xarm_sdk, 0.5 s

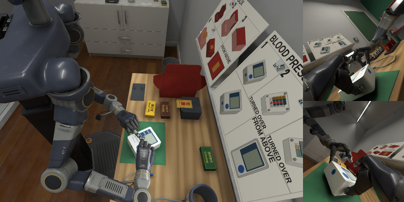R 284 -291 858, 31 70 -65, 25 60 76, 51, tips 14 1 125, 15 90 126, 6 44 75, -10 40 66, -21 39 60. L 261 -219 859, 32 -72 -61, -24 56 -79, 53, tips 18 1 125, 15 -91 125, 6 -43 74, -10 -40 66, -22 -39 60. Base. Camera 187 -625 1606, 23 61 -76, 95 -32 3
right.set_servo_cartesian([283.5, -290.8, 858.2, 130.5, 0.4, 156.5])
right.set_gripper_position(448)
right.move_thumb(14.4, 1.1, 124.5)
right.move_index(15.3, 89.6, 125.8)
right.move_middle(5.8, 43.7, 74.7)
right.move_ring(-10.1, 40.5, 65.9)
right.move_little(-21.4, 39.2, 59.7)
left.set_servo_cartesian([260.6, -218.6, 859.0, -127.8, 0.3, -156.3])
left.set_gripper_position(469)
left.move_thumb(17.8, 0.6, 124.5)
left.move_index(14.9, -91.5, 125.1)
left.move_middle(6.5, -43.3, 74.3)
left.move_ring(-9.9, -40.2, 66.2)
left.move_little(-21.5, -38.7, 60.0)
base.move(0.0, 0.0, 0.0)

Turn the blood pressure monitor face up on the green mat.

right.set_servo_cartesian([286.5, -302.7, 851.3, 129.9, -0.1, 156.9])
right.set_gripper_position(324)
right.move_thumb(23.3, 15.6, 124.2)
right.move_index(15.4, 89.8, 125.8)
right.move_middle(5.8, 43.7, 74.8)
right.move_ring(-10.1, 40.5, 65.7)
right.move_little(-21.1, 39.3, 59.8)
left.set_servo_cartesian([256.6, -205.2, 852.9, -127.2, 0.2, -156.0])
left.set_gripper_position(342)
left.move_thumb(16.9, -13.4, 124.4)
left.move_middle(6.5, -43.3, 74.4)
left.move_ring(-9.9, -40.3, 66.3)
left.move_little(-21.3, -38.6, 59.9)
base.move(0.0, -0.1, 0.0)
